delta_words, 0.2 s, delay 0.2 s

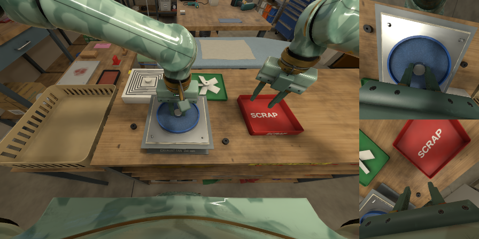R 270 291 266, 0 100 -1, 83 0 -55, 45. L -5 335 251, 0 100 0, -100 0 5, 29. Base. Camera 447, 0 84 55, 100 0 0

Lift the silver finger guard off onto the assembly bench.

R up 3 cw 38 L left 1 up 32 away 1 tipaway 0 close 29 B500500500
